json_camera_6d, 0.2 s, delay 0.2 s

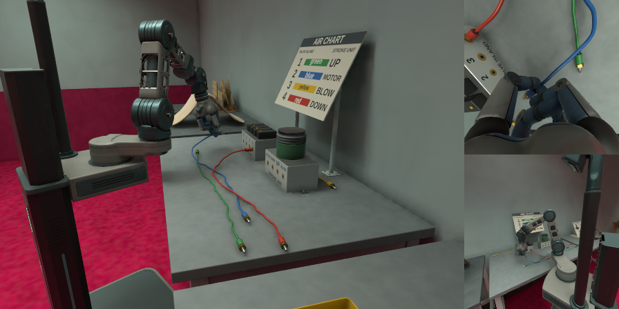R -84 -94 1386, 27 90 34, -56 -13 81, 0, tips 0 -16 156, -15 0 128, 0 -1 148, 23 0 97. Base. Camera 420, -1 -95 -31
{"arm": {"position": [-0.084, -0.094, 1.386], "rotation": [-0.779, 0.413, -0.472, -0.565, -0.132, 0.815], "gripper": 0.000, "thumb": [0.000, -0.016, 0.156], "index": [-0.015, 0.000, 0.128], "middle": [0.000, -0.001, 0.148], "ring": [0.023, 0.000, 0.097]}, "base": [0.000, 0.000, 0.000]}

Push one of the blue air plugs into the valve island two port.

{"arm": {"position": [-0.051, -0.078, 1.366], "rotation": [-0.916, 0.343, -0.209, -0.304, -0.253, 0.918], "gripper": 0.000, "thumb": [0.000, 0.008, 0.140], "index": [-0.018, 0.000, 0.125], "middle": [0.000, -0.009, 0.144], "ring": [0.023, 0.000, 0.098]}, "base": [0.000, 0.000, 0.000]}
